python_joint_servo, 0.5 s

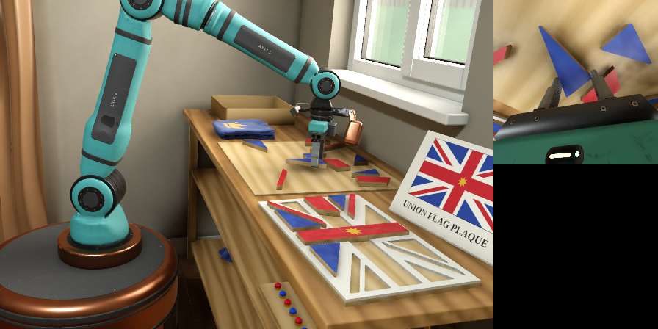R joints 40 10 107 0 63 17, 565 -425 785, 0 0 -100, 84 54 0, 55. Camera -480 -1409 1202, 59 75 -30, 79 -61 5
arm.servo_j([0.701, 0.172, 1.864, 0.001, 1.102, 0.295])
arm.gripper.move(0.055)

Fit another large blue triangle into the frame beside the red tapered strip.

arm.servo_j([0.813, 0.194, 1.771, 0.003, 1.174, 0.491])
arm.gripper.move(0.045)
